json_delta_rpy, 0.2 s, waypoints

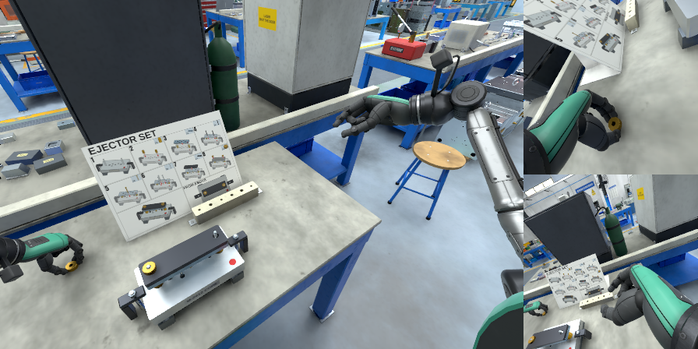R 517 -329 365, 6 84 -54, 100 -8 0, 16, tips 15 25 124, 15 68 125, 6 44 74, -10 40 66, -22 39 60. L 563 396 14, 0 -1 -100, -76 65 0, 20, tips 15 -27 124, 24 -62 125, 6 -61 125, -10 -40 61, -21 -40 55. Base. Head -15 39. Camera 93 -22 638, 74 -20 -65, -26 -97 1

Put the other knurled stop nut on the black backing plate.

{"right": {"position": {"x": 0.1, "y": -0.1, "z": -0.1}, "thumb": {"thumb_x": -0.1, "thumb_y": 0.1, "thumb_z": 0.0}, "index": {"index_x": -0.6, "index_y": 0.3, "index_z": -0.3}, "middle": {"middle_x": -0.1, "middle_y": 0.1, "middle_z": 0.2}, "ring": {"ring_x": -0.1, "ring_y": 0.2, "ring_z": -0.5}, "little": {"little_x": 0.4, "little_y": 0.5, "little_z": -0.4}}, "left": {"position": {"x": 0.1, "y": -0.2, "z": -0.8}, "grip": 0.06, "thumb": {"thumb_x": 2.0, "thumb_y": -16.0, "thumb_z": -4.0}, "index": {"index_x": -1.7, "index_y": 8.7, "index_z": -2.9}, "middle": {"middle_x": -0.2, "middle_y": 7.6, "middle_z": -2.9}, "ring": {"ring_x": 0.0, "ring_y": 0.0, "ring_z": -2.1}, "little": {"little_x": 0.2, "little_y": -1.0, "little_z": -1.3}}, "head": {"pan": 0.0, "tilt": -0.1}}
